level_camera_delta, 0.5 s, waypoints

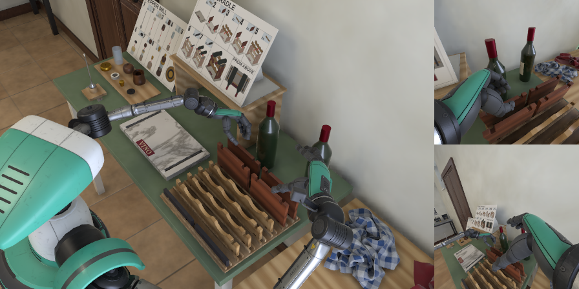R 165 772 683, -52 53 67, 54 -40 74, 96, tips 15 -12 123, 21 106 124, 4 106 125, -13 107 122, -28 104 102. L 78 1051 1069, 36 82 -45, -87 13 -47, 28, tips 15 -25 124, 21 -68 125, 4 -68 125, -12 -69 122, -28 -71 109. Base. Camera 2087, 0 71 70, 100 0 0

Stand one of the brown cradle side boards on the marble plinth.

R500500500t500500500 L520556503502502499489t500494499i500504500m500502499r500502500l500503500
